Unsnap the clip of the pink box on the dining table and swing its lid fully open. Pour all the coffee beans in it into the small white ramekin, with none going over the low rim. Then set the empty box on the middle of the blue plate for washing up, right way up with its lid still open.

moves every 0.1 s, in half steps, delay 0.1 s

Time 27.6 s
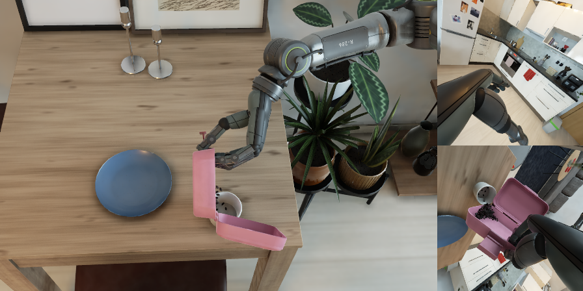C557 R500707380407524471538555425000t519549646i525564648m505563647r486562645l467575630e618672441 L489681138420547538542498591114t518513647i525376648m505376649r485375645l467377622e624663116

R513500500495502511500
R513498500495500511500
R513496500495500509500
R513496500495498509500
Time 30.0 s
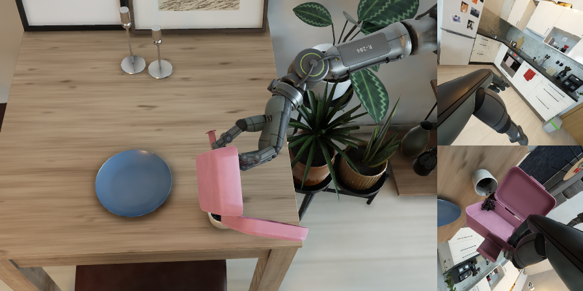C557 R507705380406496466526557422000t518549646i525563648m505563647r485562645l467574630e631674438 L489681138420547538542498591114t518513647i525376648m505376649r485375645l467377622e624663116

R504498499498502501500
R504498499497502503500
R506498500494502507500
R508498500493502508500
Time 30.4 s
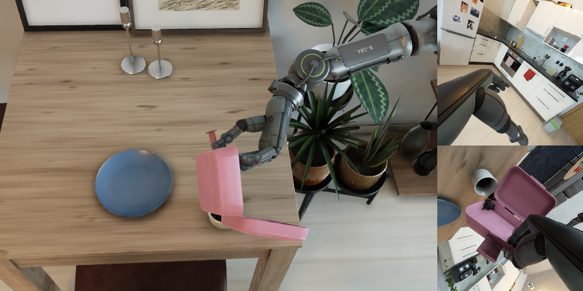C557 R507705379406495467525556421000t518549646i525563648m505563647r485562645l467574630e632674438 L489681138420547538542498591114t518513647i525376648m505376649r485375645l467377622e624663116

R508498500493504510500
R510498501493504510500
R510498501493502510500
R510498501495500509500
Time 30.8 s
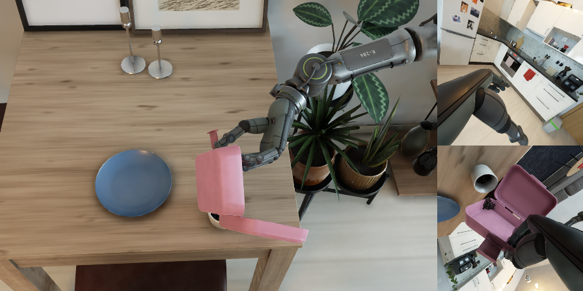C557 R508704380406488469520555419000t518548647i525563648m505563647r485562645l467573630e634677436 L489681138420547538542498591114t518513647i525376648m505376649r485375645l467377622e624663116

R508498500495500509500
R508498500495498509500
R508498500495498509500
R510498503495498509500
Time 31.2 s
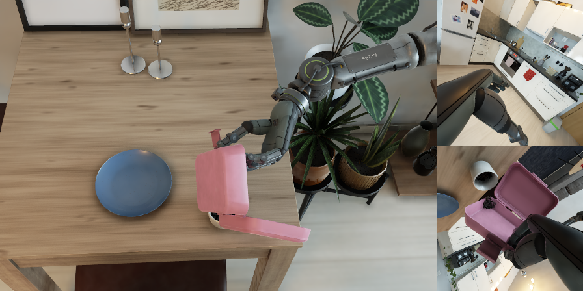C557 R510704380406482469517554417000t518548647i525563648m505563647r485562645l467573630e636678434 L489681138420547538542498591114t518513647i525376648m505376649r485375645l467377622e624663116

R510498503496498507500
R510498503496498507500
R510496501496498507500t503532484l499498500
R510498503495498509500
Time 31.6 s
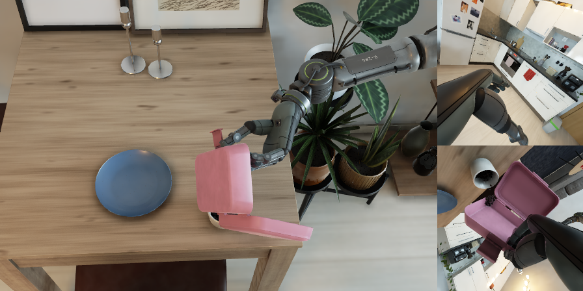C557 R511704380408477468516553416000t518548647i525563648m505563647r485563645l467573630e638680433 L489681138420547538542498591114t518513647i525376648m505376649r485375645l467377622e624663116

R510498503495498509500
R508498502495498509500
R508498502495498509500
R508498500495498509500
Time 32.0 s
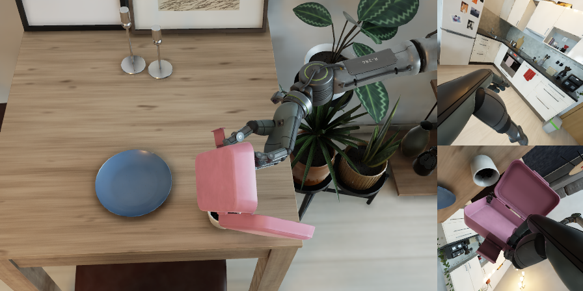C557 R513704380410472468514552415000t518548647i525563648m505563647r485563645l467573630e639681431 L489681138420547538542498591114t518513647i525376648m505376649r485375645l467377622e624663116

R510498503496498507500
R510498503494498507500
R509498505494498507500
R507498504493498508500
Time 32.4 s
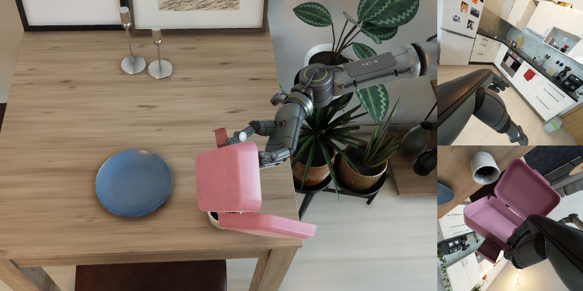C557 R514703381412467467513550414000t518548647i525563648m505563647r485563645l467573630e639682430 L489681138420547538542498591114t518513647i525376648m505376649r485375645l467377622e624663116

R507498504493496508500
R507498504494496507500
R508498502496498507500
R506498502496500505500
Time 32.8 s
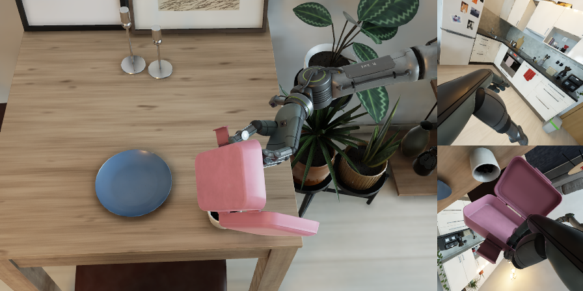C557 R515703381414461467512548413000t518548647i525563647m505563647r485563645l467573630e639684429 L489681138420547538542498591114t518513647i525376648m505376649r485375645l467377622e624663116

R504498501497500503500
hold
Rt504533483i499477487l497499500
hold
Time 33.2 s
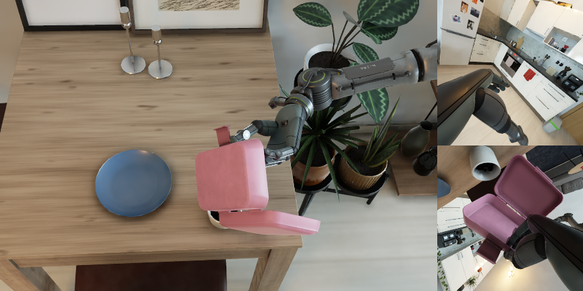C557 R516703382415459467511547412000t518548647i525563647m505563647r485563645l467573630e640685428 L489681138420547538542498591114t518513647i525376648m505376649r485375645l467377622e624663116

hold
R496492499502496492500
R487484496506494485500
R473474494511490476500
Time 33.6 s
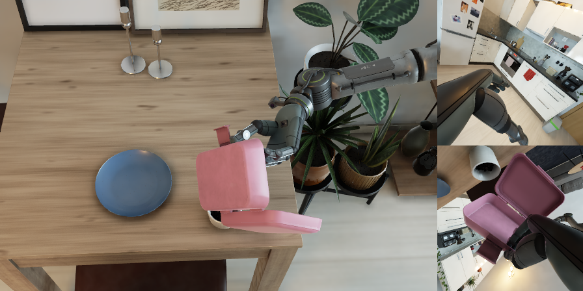C557 R516703382415460466512547413000t518548647i523563647m505563647r485563645l466573630e639685429 L489681138420547538542498591114t518513647i525376648m505376649r485375645l467377622e624663116

R463468491515486469500
R457462489517484463500
R455462491518484461500
R451466496516488459500
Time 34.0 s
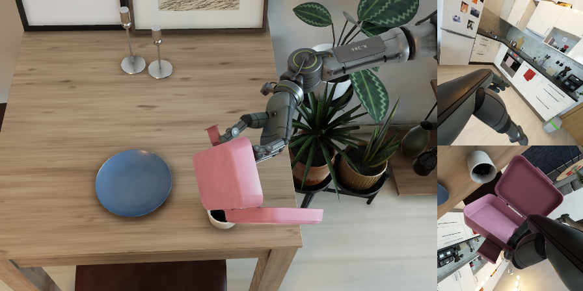C557 R510700380413475458525551418000t518548647i523563647m505563647r485563645l466573630e630675437 L489681138420547538542498591114t518513647i525376648m505376649r485375645l467377622e624663116

R449472502512492458500
R445480511507498456500
R444492521498506456500
R445504532492514458500i500477488l499497500
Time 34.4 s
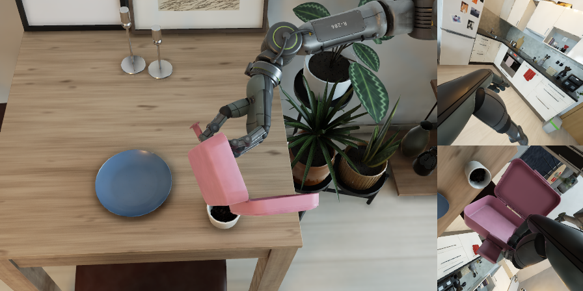C557 R500696379413505451545549425000t518548647i523563647m505563647r485563645l466573630e615667443 L489681138420547538542498591114t518513647i525376648m505376649r485375645l467377622e624663116

R449514539487522461500
R454520543483526466500
R460526543482528468500
R465528542480528469500
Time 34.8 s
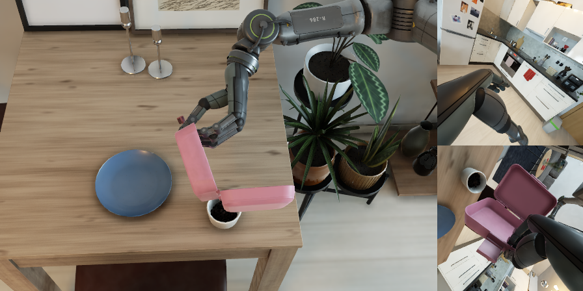C557 R490699386412524459547533418000t518548646i524563647m505563647r485562645l467574631e606670442 L489681138420547538542498591114t518513647i525376648m505376649r485375645l467377622e624663116

R467530540480528469500
R468528538477528470500
R470530537477528470500
R470530537477528470500
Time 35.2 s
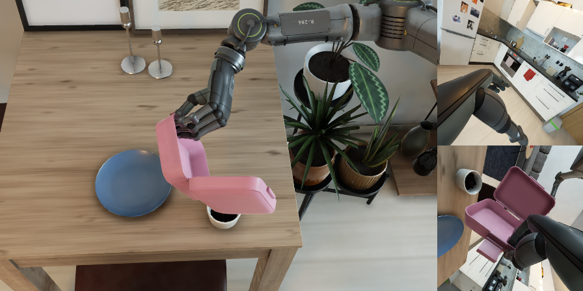C557 R483705394412537471536514408000t518548646i524563647m505563647r485562644l467574631e602674440 L489681138420547538542498591114t518513647i525376648m505376649r485375645l467377622e624663116

R473530536477528470500
R476530532475528472500
R476530531475528472500
R478530527473526471500
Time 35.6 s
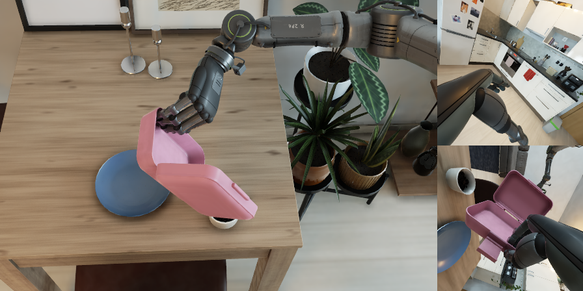C557 R478711401415549480521495402000t518549646i524563647m505563647r485562644l467574631e598678437 L489681138420547538542498591114t518513647i525376648m505376649r485375645l467377622e624663116

R478532527473526471500
R481530523473526471500
R481532522473526471500
R484532520473524471500
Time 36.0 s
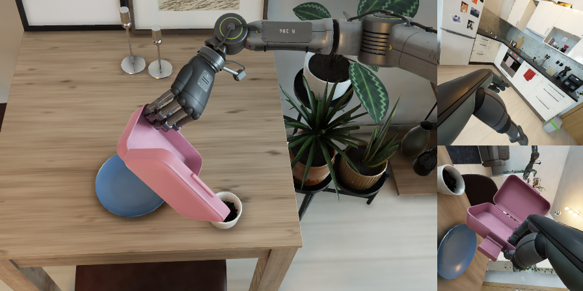C557 R474718406422561484502477403000t518549646i524563648m505563647r485562644l467574631e594681434 L489681138420547538542498591114t518513647i525376648m505376649r485375645l467377622e624663116

R484530518472524473500m500495497r500500501l498495499
R485532516472524473500
R485530514472524473500t504531484m500496498r501498499l499495499
R486530513471522473500r500500499
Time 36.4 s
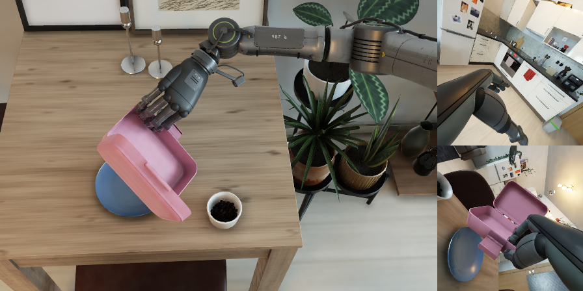C557 R471725409432571484483463409000t519549646i524564648m505563647r485562645l466573631e590684431 L489681138420547538542498591114t518513647i525376648m505376649r485375645l467377622e624663116

R486530511471522473500
R487530509471522473500r500498499
R486530506471524473500r501496498
R489530503471524473500
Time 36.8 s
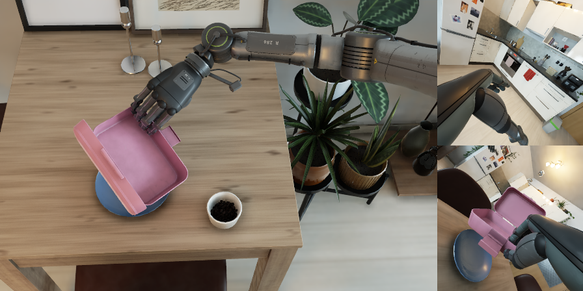C557 R468731411443579479463453420000t519550646i524565648m505563647r485561644l467573631e585687427 L489681138420547538542498591114t518513647i525376648m505376649r485375645l467377622e624663116

R489530503470522474500i499474486r500499500
R491540502471520477500
R492550500475518480500
R494550498483512487500i499473486r500502501
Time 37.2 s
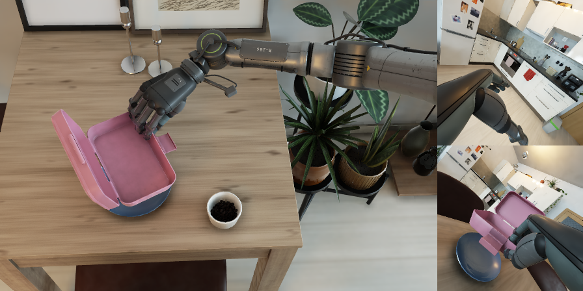C557 R466737411453584473447448433000t519550646i524566648m505563647r486560643l467572631e581690424 L489681138420547538542498591114t518513647i525376648m505376649r485375645l467377622e624663116

R498542499
R502524501t503530485r500501500l500497500
hold
Rt502530485r500498499
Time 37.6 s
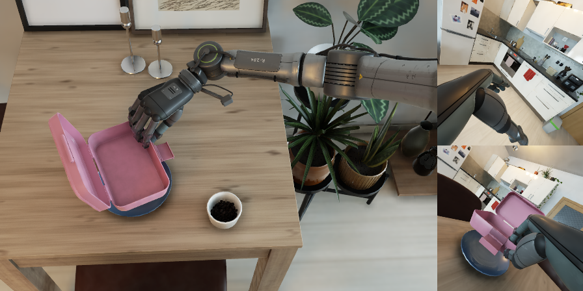C557 R465747411458585468438447442000t520550646i524566648m505563647r485561644l467572631e577692420 L489681138420547538542498591114t518513647i525376648m505376649r485375645l467377622e624663116

hold
hold
R502508499498500501500
R505520497496500501500l500496499
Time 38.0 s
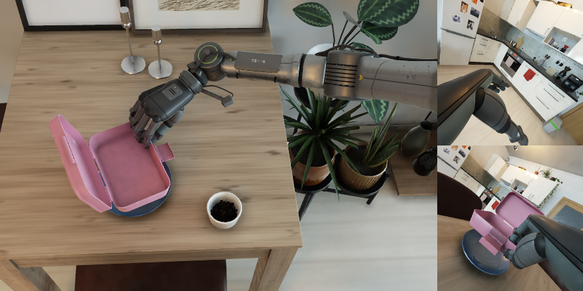C557 R465747411457585468438447442000t519550646i524566648m505563647r485560643l467572631e577692419 L489681138420547538542498591114t518513647i525376648m505376649r485375645l467377622e624663116

R506536493494500498500
R508544494494500498500
R506542495494500498500
R505534497
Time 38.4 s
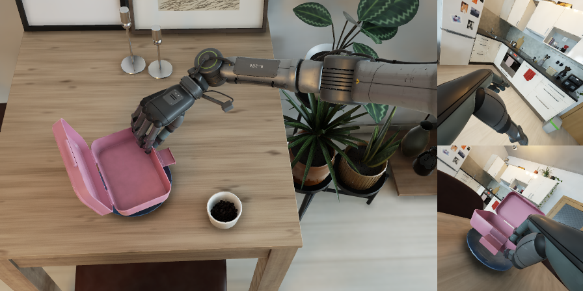C557 R466753410458584466438447443000t519550646i524566649m505563647r485559643l467571631e574694417 L489681138420547538542498591114t518513647i525376648m505376649r485375645l467377622e624663116

R502522499
R502512499
R502504499
Rt501529486i499472485m500497499
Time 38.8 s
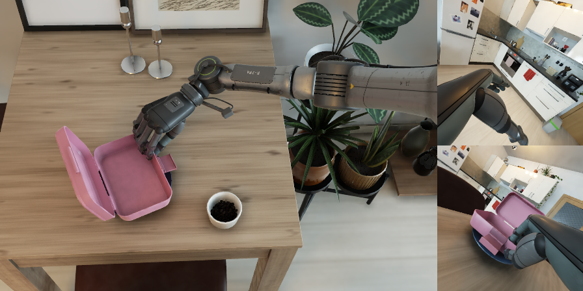C557 R466759410459584465437446444000t519550646i524566649m505563647r485559643l467571631e571695414 L489681138420547538542498591114t518513647i525376648m505376649r485375645l467377622e624663116

hold
hold
R502498501500500500500t500515494i499485494m500499499l500498500
R501498502501500498500t500501500i499500500m500500499l500499500
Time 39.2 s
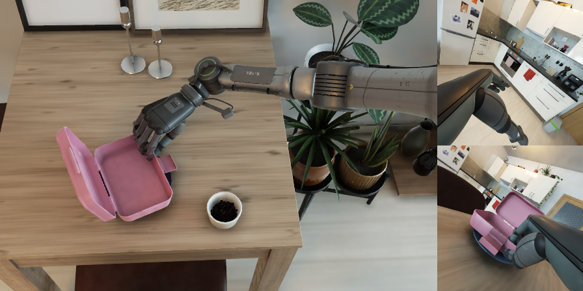C557 R466759410459584465437446444000t519550646i524566649m505563647r485559643l467571631e571695414 L489681138420547538542498591114t518513647i525376648m505376649r485375645l467377622e625663116

R502498501502500494500t500499500m500501500r500501500l500501500
R500496500503500490500t500500499i501499500
R500494500506500487500t500500499i501499499
R500494500506500485500r500501500l500501500
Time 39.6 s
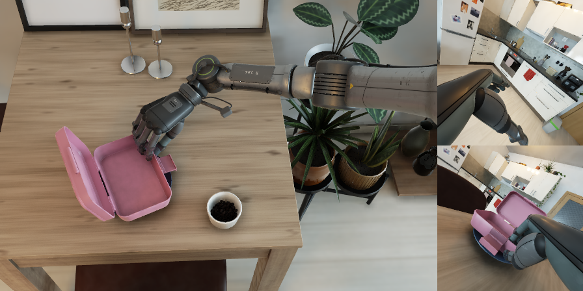C557 R466759410463587467435450443001t519548646i524568649m505564647r485560643l467572631e571694414 L489681138420547538542498591114t518513647i525376648m505376649r485375645l467377622e624663116

R500494500506500487500t500497500i500503499m500504500r500504500l500504500
R500492500505500489500t499496500r500505500
R502482501t499491501i500507500m500507501r500510501l500506499
R506470502t499494502i500504501r500510501l500502499
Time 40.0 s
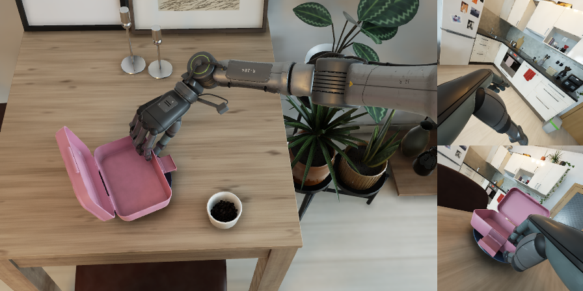C557 R466758410470591470431458441007t519544646i524571648m505568647r485565643l467576631e570694415 L489681138420547538542498591114t518513647i525376648m505376649r485375645l467377622e624663116

R512454503t499492502i500506501m500507502r500511501l500504499
R516440503i500503500m500505501r500506500l500501500
R529426502499500504500t500494501i501505500m500507501r500506500l500504500
R544418500496500505500t500499500i501501500m500502500r500501500l499500500
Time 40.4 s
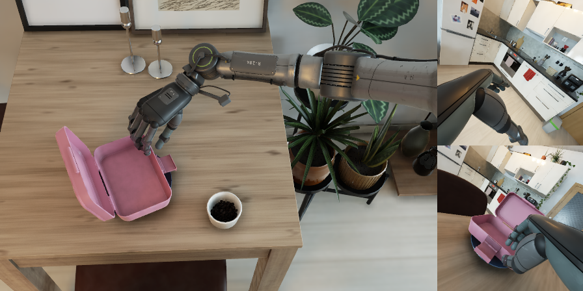C557 R468750411470591471431458441023t518536648i524577649m505576649r485577644l467580630e575692419 L489681138420547538542498591114t518513647i525376648m505376649r485375645l467377622e624663116

R557414498495500509500t500496500i500503500m500504500r500503500l500503500
R564412496493500508500t500498500i500501500m500501500r500501500l500501500
R566412495493500508500t500495500i500505500m500504500r500505500l500505500
R564414494493500508500t500498500i500502500m500501500r500502500l500502500
